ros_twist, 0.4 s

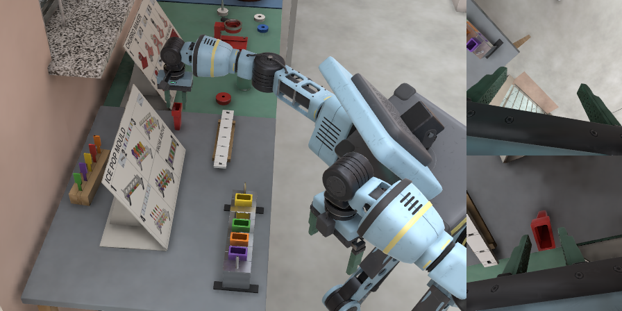R 310 -822 101, 0 1 -100, 77 -64 0, 43. L 426 70 364, 0 0 -100, 0 100 0, 110. Base. Camera 1026 578 1316, -41 -61 -68, -84 55 2

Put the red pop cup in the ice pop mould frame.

right_twist: {linear: {x: 0.000, y: -0.001, z: -0.028}, angular: {x: 0.00, y: 0.00, z: 0.00}}
right_gripper: {position: 0.043}
left_twist: {linear: {x: 0.000, y: 0.000, z: 0.000}, angular: {x: 0.00, y: 0.00, z: 0.00}}
left_gripper: {position: 0.110}
cmd_vel: {linear: {x: 0.000, y: 0.000}, angular: {z: 0.000}}
